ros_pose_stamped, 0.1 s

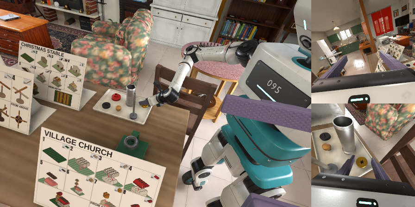R 423 -437 43, 32 -63 -71, -89 -45 0, 65. L 494 238 608, 88 -47 -7, -47 -86 -19, 128. Base. Camera 610 307 727, -24 -70 -67, -97 21 13
right_pose: {position: {x: 0.4227, y: -0.4369, z: 0.0430}, orientation: {x: 0.786, y: -0.486, z: 0.327, w: 0.200}}
right_gripper: {position: 0.0650}
left_pose: {position: {x: 0.4937, y: 0.2383, z: 0.6085}, orientation: {x: 0.690, y: -0.244, z: 0.674, w: 0.100}}
left_gripper: {position: 0.1280}
base: {forward: 0.0000, left: 0.0000, turn_left: 0.000}

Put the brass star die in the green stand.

right_pose: {position: {x: 0.4253, y: -0.4377, z: 0.0328}, orientation: {x: 0.786, y: -0.486, z: 0.327, w: 0.199}}
left_pose: {position: {x: 0.4936, y: 0.2383, z: 0.6085}, orientation: {x: 0.689, y: -0.244, z: 0.675, w: 0.100}}
